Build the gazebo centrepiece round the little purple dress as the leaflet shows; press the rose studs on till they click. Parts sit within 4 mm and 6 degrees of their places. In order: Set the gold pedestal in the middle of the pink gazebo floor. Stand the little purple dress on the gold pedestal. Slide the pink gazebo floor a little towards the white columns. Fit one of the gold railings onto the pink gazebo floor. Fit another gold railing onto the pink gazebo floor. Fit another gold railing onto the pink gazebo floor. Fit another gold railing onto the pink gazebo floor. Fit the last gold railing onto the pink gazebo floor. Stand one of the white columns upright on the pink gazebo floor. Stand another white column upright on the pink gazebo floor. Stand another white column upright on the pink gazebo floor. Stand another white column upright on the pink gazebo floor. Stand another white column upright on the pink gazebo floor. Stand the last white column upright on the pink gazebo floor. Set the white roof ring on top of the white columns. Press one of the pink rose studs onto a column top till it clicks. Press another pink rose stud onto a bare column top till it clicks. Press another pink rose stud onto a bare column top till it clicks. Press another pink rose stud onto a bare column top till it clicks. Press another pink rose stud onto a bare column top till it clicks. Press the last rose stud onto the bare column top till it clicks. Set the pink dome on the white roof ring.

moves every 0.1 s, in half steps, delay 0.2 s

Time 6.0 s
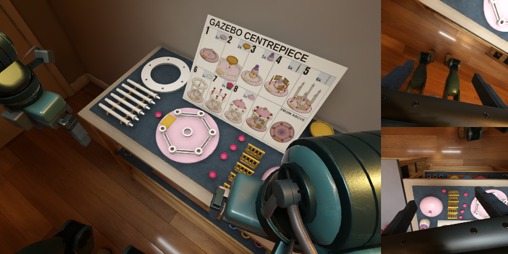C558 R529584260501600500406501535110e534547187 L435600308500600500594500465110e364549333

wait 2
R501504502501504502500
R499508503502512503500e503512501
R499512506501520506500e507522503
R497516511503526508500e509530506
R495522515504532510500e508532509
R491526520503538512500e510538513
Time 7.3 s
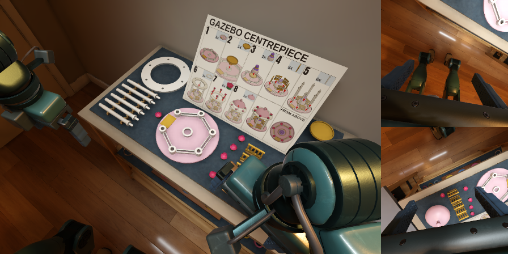C558 R526594268486599506437486576110e538561193 L435601308500600500594500465110e364549332

R464522553492548510500e513524558
R460516558488550507500e512516565
R460512558486548504500e510506569
R464508553487546498500e507494564
R467504549490544495500e504486563
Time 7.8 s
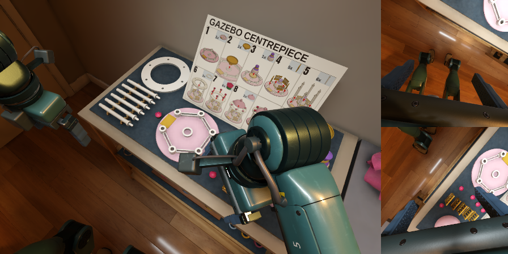C558 R517599282480598506476490597110e541567209 L435600308500600500594500465110e364549332

R470500542490542492500e502478560
R475498539491540489500e500476557
R481496533492538486500e497470552 Le502496499
R485496528493534485500e494468544
R490494525496532486500e493466535
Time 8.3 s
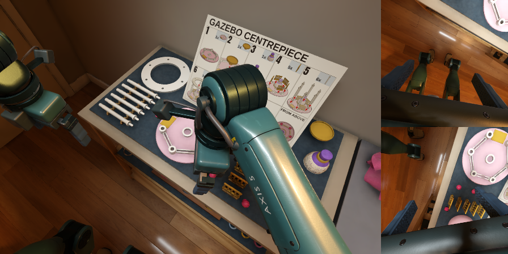C558 R510599294490599502513499599110e541561224 L435600308500600500594500465110e364548332

R494492520497526488500e494470528
R497492514498520489500e495480519
R499496510500516493500e495484515
R499498506500510496500e496488509
R499498503
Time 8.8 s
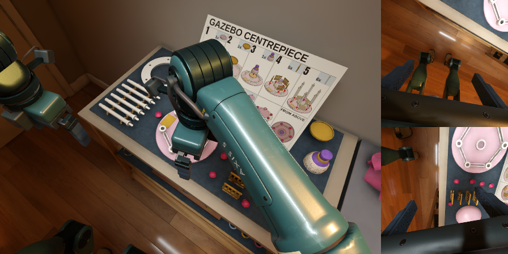C558 R508598299500600501535499594110e540555231 L435600308500600500594500465110e364549332

hold
hold
hold
B502499498
B511494489
B524486475
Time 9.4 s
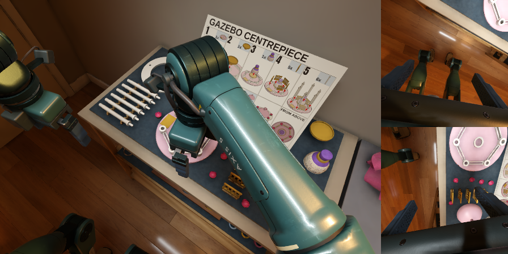C558 R508597299501600500537499593110e540554232 L435600308501600500593500464110e364549333

B537478461
B545472452
B549470447
B548471448
B542475455
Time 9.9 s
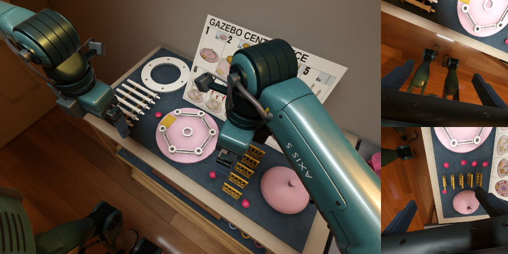C558 R535597297501600500549499587110e557554226 L464601316500600500588500452110e398549350

B532481466
B518489480
hold
hold
hold
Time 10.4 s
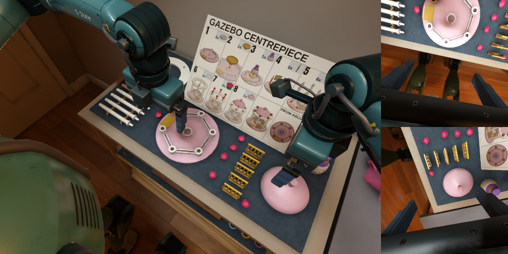C558 R556598293501600500558499581110e569554220 L487601319500600500582500443110e424549361

hold
hold
hold
hold
R500504500 L500504500
R500516500e500516500 L500516500e500516500
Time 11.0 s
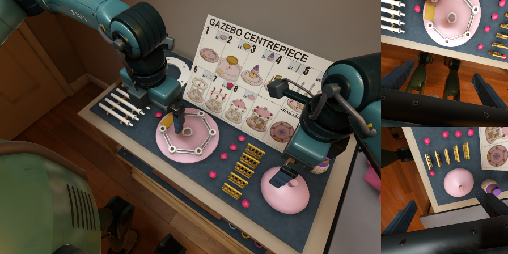C558 R555597293501600500558499581110e569554220 L486600319500600500582500443110e423549361

R500534500e500534500 L500532500e500534500
R500544500e500544500 L500544500e500544500
R500540500e500542500 L500542500e500542500
R500530500e500534500 L500532500e500532500
R500516500 L500514500e502518499
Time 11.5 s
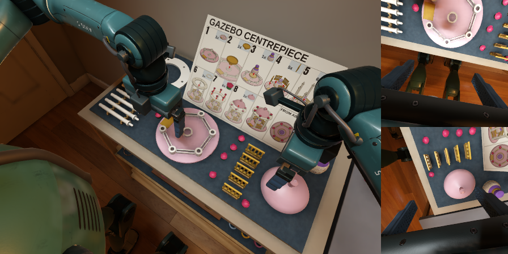C558 R555605293501600500558499581110e569562220 L486608319500600500582500443110e424557361

R500504500 Le502504499
hold
hold
hold
R517506508502508503500 L484500519500496500500
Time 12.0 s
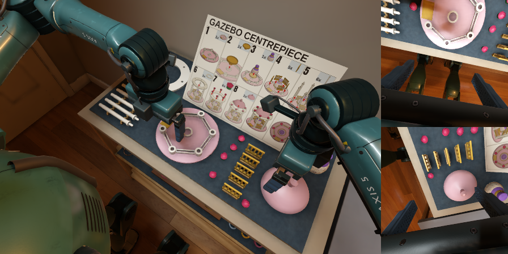C558 R555607293501600500558499581110e569564220 L486610319500600500582500443110e424559361

R537510517504514507497 L463498539500492500500
R555514527507522507500 L445496560500486500500
R568518533510528508497 L436496571500484500500
R581524539512534511500 L429496579500482500500
R587526545515538512497 L426496581500482500500
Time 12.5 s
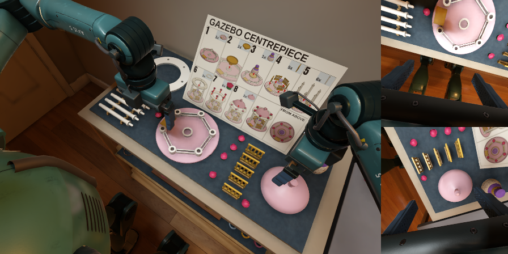C558 R565610298496600505570499572104e569566221 L476610330501600500587499450110e409560364

R589530548516540511500 L424496582500482500500e400504498
R588532551515540509497 L424496582500482500500
R587536557517540508500e499514540 L426494581500482500500
R585540560519540507497e498514546 L427494583500482500500
R578546562519542505500 L425496584501480502500
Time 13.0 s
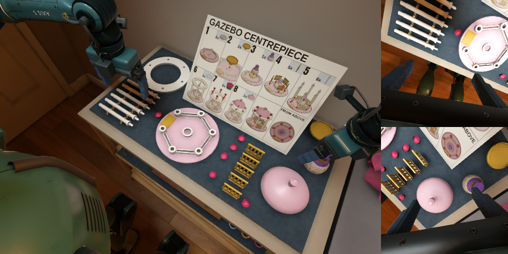C558 R588618310490597521590500543098e569571228 L457609352501600500594499465110e383563364

R575550564521544503500 L424496582501480502500
R568554568523546502500 L426496581500482500500
R561556568524548501500 L426496581500482500500
R551558567526548500500 L430496577500482500500
R542556564525548499497 L436496571500484500500
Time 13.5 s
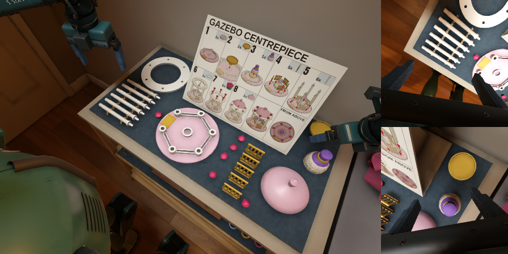C558 R607632327498591541600500504095e568578241 L437608374501600500598499482110e365566359

R532550555521544496500 L447496559501488502500
R524542546518536496500 L459498544501490502500
R515536535514526496500 L479500523
R509528523508516497500 L494500509
R503516512503506498500
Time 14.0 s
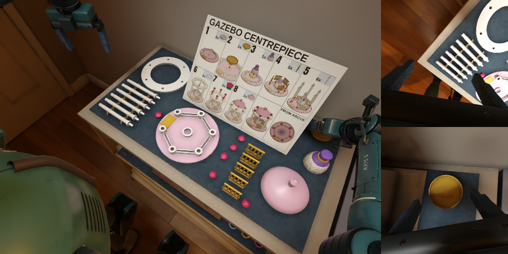C558 R616644340517582554595500470092e564586249 L425607388501600500600499492110e359567356

hold
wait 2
L500500500
hold
R502506503
R503518508
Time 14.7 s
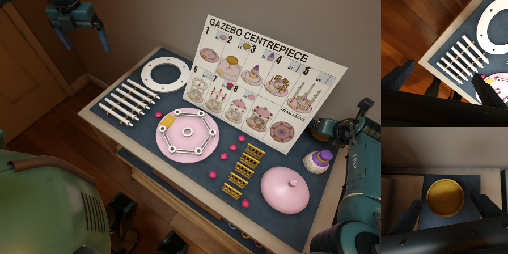C558 R616646341519582555594500467092e564587251 L425607388500600500600500492110e359567356

R503526512498500501500
R504526510
R501518506
hold
hold
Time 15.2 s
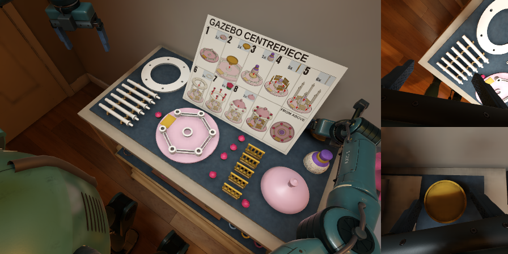C558 R617652343519582554594500467092e560590257 L425607388500600500600500492110e359567356

R501500502
R501500502500500500479
hold
hold
hold
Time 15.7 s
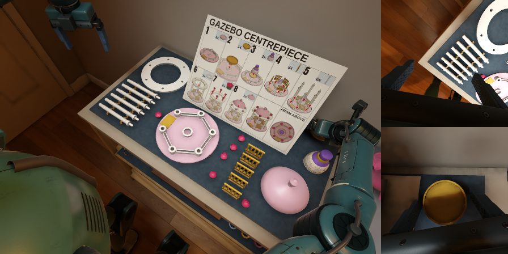C558 R617652343519582554594500467083e560590257 L425607388500600500600500492110e359567356

hold
hold
R500500500500500500496
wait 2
R496482493
R491462485
R479448466
R464444449
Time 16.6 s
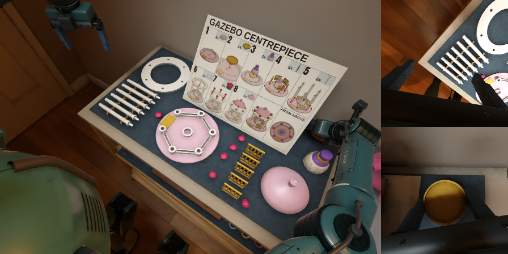C558 R617649343519582554594500467074e563588253 L425607388500600500600500492110e359567356

R455438436
R451432432
R448430431
R443430434e506462411
R432434443e499466423 Le499492498
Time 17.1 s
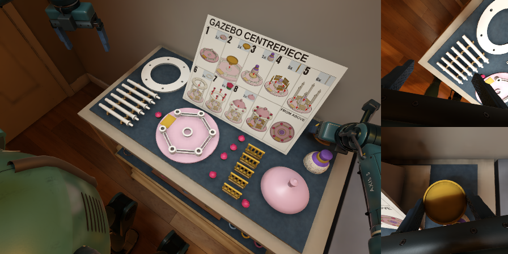C558 R606633328519582554594500467074e570578227 L425607388500600500600500492110e359567356

R419440454500500500500
R408452470
R400462487
R393472503
R391480514
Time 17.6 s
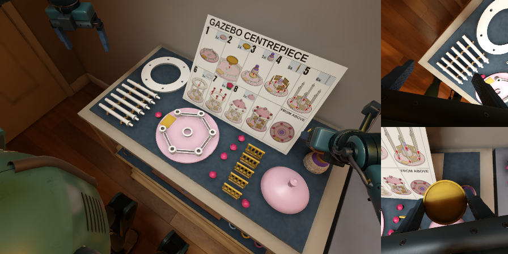C558 R586619316520581554594499467074e569572212 L425607388500600500600500492110e359566356

R389486519
R392488520e503484543
R392486520
R391486518
R391488518
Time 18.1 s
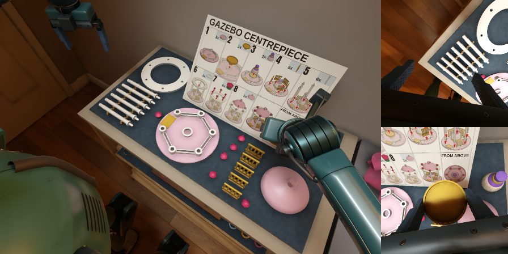C558 R557614320520581554594499467074e569569221 L425607388500600500600500492110e359567356

R392488520
R391490521
R392496520e477482596
R396512527
R404530531
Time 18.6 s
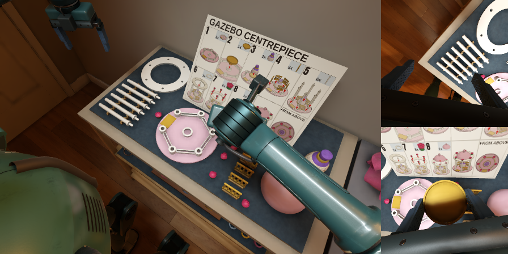C558 R529611326520582554594499467074e567565243 L425607388500600500600500492110e359567356

R422558537
R438576541
R457590541e468546562
R470594540e470546547
R482586535
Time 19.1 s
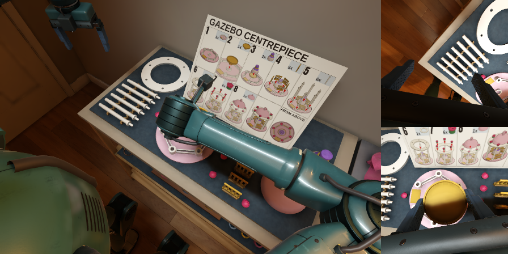C558 R508624336520582554594500467074e558573265 L425607388500600500600500492110e359566356

R486574527
R492556517
R495538508
R497520502
hold
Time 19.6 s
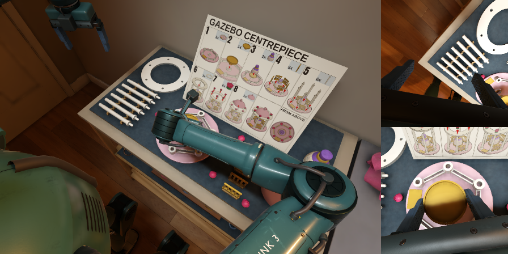C558 R504643343519582554594500467074e553583271 L425607388500600500600500492110e359566356

hold
hold
R503502501
R504506502
R502510503
R501510502
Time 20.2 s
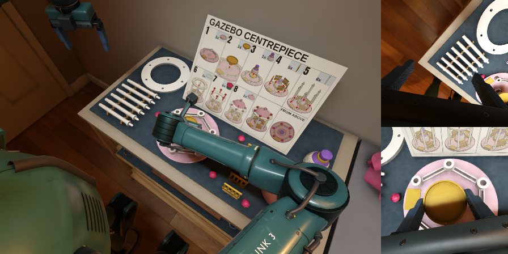C558 R504645343519582554594500467074e553584271 L425607388500600500600500492110e359566356

R500512500501500502500
R500512500
R500512500
R500510500
R500508500
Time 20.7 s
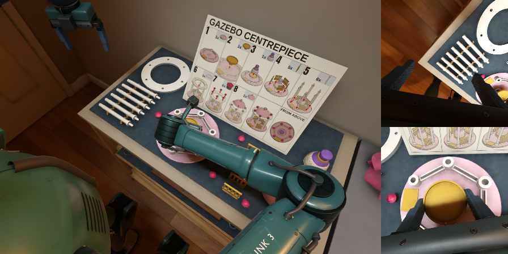C558 R504648344519581555594501467074e552586271 L425607388500600500600500492110e359566356

hold
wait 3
R500502500500500500510
R500500500500500500507
hold
hold
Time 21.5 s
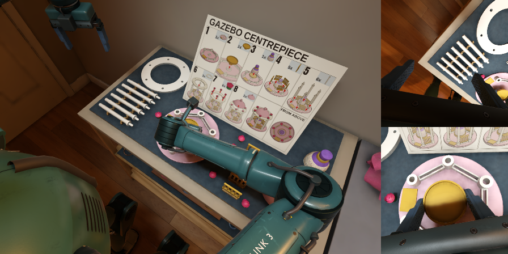C558 R504649343519581555594500467080e552586271 L425607388500600500600500492110e359566356

R500500500500500500507
hold
hold
hold
hold
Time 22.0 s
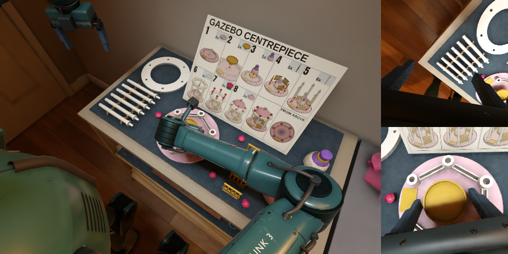C558 R504649344519581555594500467088e552586271 L425607388500600500600500492110e359566356

hold
R503482493
R510464486497500499496e514472489
R539464480492498503500e529464468
R572476479489494505495e544464442
R604490473483494503500e550468424
R612490473482492504495e545468420
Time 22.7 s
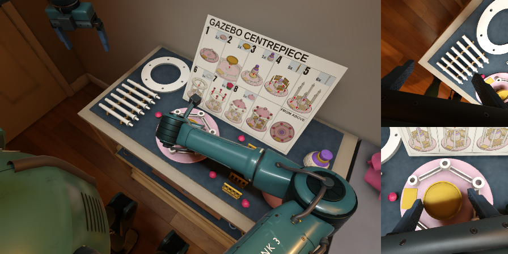C558 R508643341517583553595501468081e558580265 L425607388501600500600499492110e359566356

R615488473480492503500e536470426
R612490473482492504496e529474433
R610490472482492504500
R610488472482492504495
R609488475480492503500
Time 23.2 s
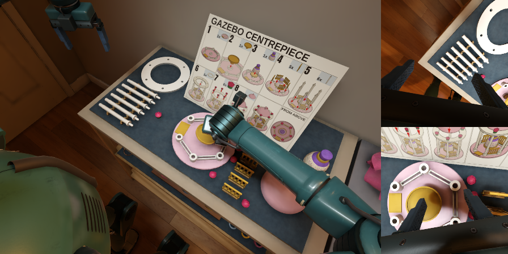C558 R537641333510591539597500475071e567573246 L425607388500600500600500492110e359566356

R611488474480492503496
R611488474482492502500
R611488474482492502495
R611488474480492503500
R611488474480492503496
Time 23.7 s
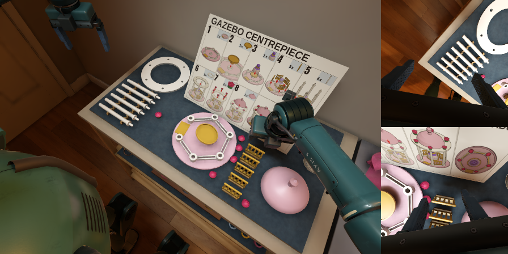C558 R566637325504597524598500482057e568572239 L425607388500600500600500492110e359566356

R610488472481492500500
R608488473481492500496
R600488478484492501500
R587492481486492500500
R562502485490494499500
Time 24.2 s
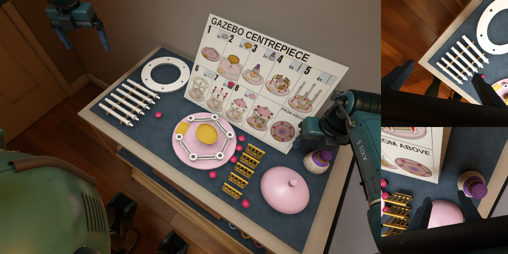C558 R594634318500600507599500489049e566572246 L425607388500600500600500492110e359566356

R536510490492498498500
R518510496496500498500
hold
hold
hold
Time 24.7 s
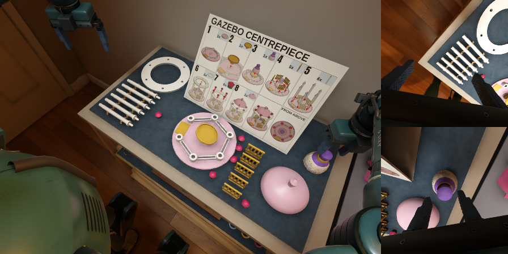C558 R606635315500600500600500492049e564574253 L425607388500600500600500492110e359566356

R500514500500500500500
R498530501
R498536501
R498530501
R500516500
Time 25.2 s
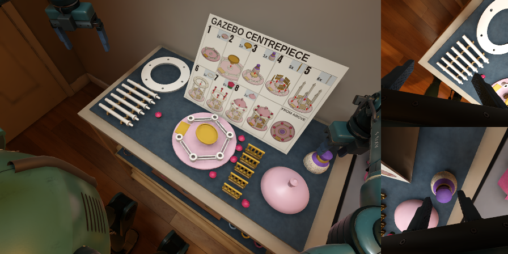C558 R606639315500600500600500492049e564576254 L425607388500600500600500492110e359566356

R500506500
hold
R500500500500500500479
hold
hold
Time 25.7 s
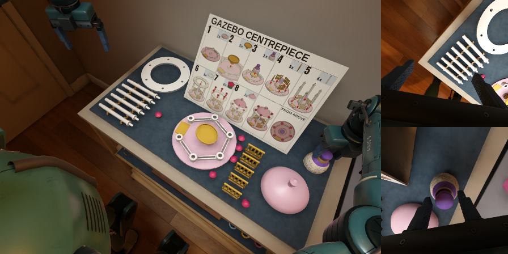C558 R606642315500600500600500492049e564577254 L425607388500600500600500492110e359566356

hold
hold
hold
R500500500500500500495
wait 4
R491482501
R478464502
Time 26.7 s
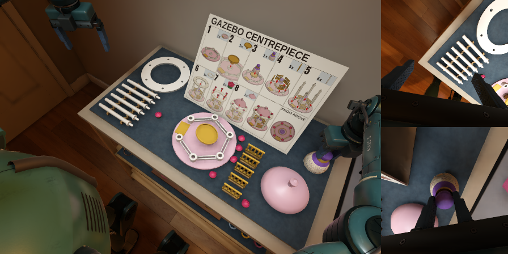C558 R606642315500600500600500492031e564577254 L425607388500600500600500492110e359566356

R455448504e509462473
R434444508
R416446512
R405450517
R398458521
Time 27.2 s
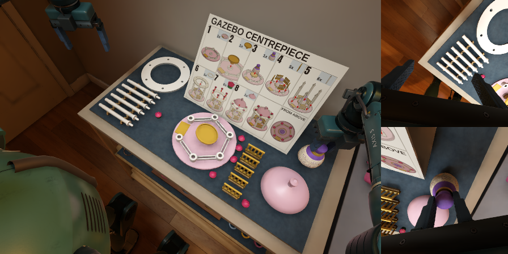C558 R593630317501600500600499492031e566569247 L425607388500600500600500492110e359566356

R394468526
R391482530
R391490532
R391496532
R390500531e482488539
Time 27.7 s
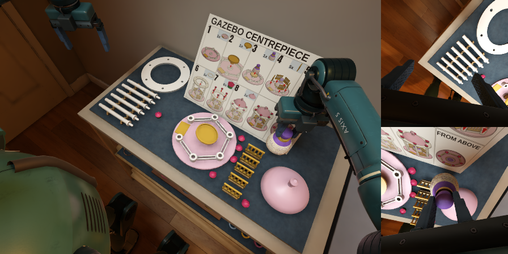C558 R565623324501600500600499492031e565564249 L425607388500600500600500492110e359566356

R390504528
R390506528
R390506528
R393508524
R405510521
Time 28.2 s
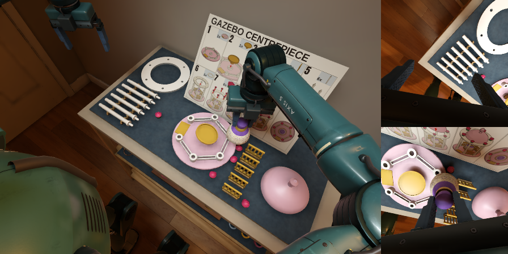C558 R536623332501600500600499492031e559563261 L425607388500600500600500492110e359566356

R420512519
R445518513
R469522507
R489514502
hold
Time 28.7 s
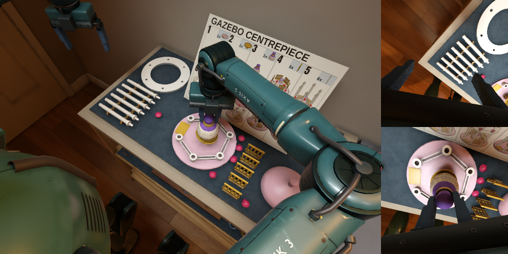C558 R518627337500600500600500492031e553564271 L425607388500600500600500492110e359566356

R500500500
hold
hold
R500504500
R499508498
R499510498
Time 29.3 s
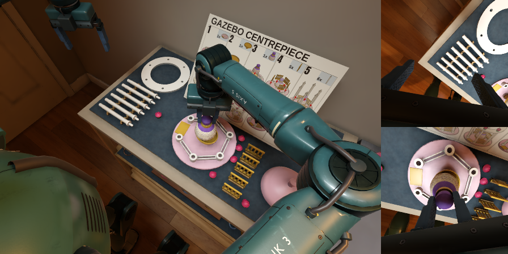C558 R518628337500600500600500492031e553565271 L425607388500600500600500492110e359566356

R499510498
R500510500
R500512500
R500510500
R500510500
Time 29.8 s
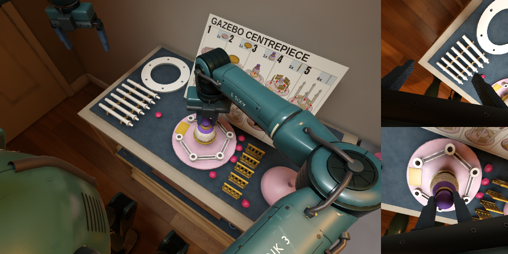C558 R517631337500600500600500492031e553566272 L425607388500600500600500492110e359566356

hold
hold
R500502500500500500510
R500500500500500500517
hold
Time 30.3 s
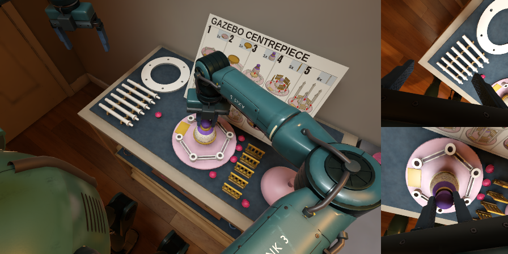C558 R517632337500600500600500492031e553566272 L425607388500600500600500492110e359566356

hold
hold
hold
hold
R500478500
R493460500500504500497
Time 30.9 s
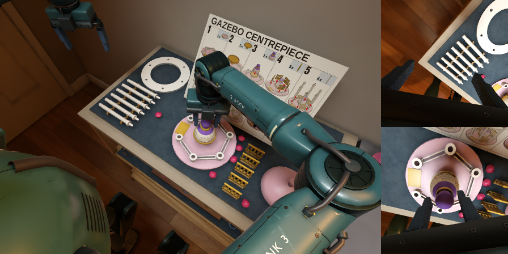C558 R517632337500600500600500492048e553566272 L425607388500600500600500492110e359566356

R467460499500514500500e490470506
R439476496500524500497
R424496495500534500500
R423516494500538500500
R437542494500540500500
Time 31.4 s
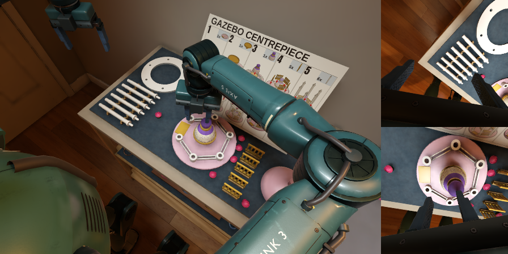C558 R507625336500600501597500476044e549561275 L425607388500600500600500492110e359566356

R456564497500540500500
R476572499501536502500
R488568500501530502500
R497556499500520500500
R500542500500510500500
